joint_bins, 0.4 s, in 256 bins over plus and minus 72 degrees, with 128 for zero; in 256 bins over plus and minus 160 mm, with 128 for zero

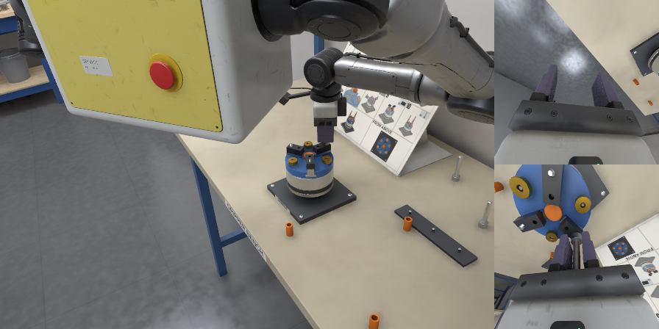R joints 47 32 -81 111 51 -89 -32, 388 -98 169, 0 0 -100, 95 31 0, 19. L joints 44 60 -74 128 58 -84 65, 348 261 229, 0 0 -100, -1 -100 0, 60. Torso joints 597. Base. Camera -427 -365 698, 70 43 -58, 45 -88 -11

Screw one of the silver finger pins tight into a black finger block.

141 129 111 128 134 138 55 52 128 128 128 128 128 128 128 162 128 128 128 128
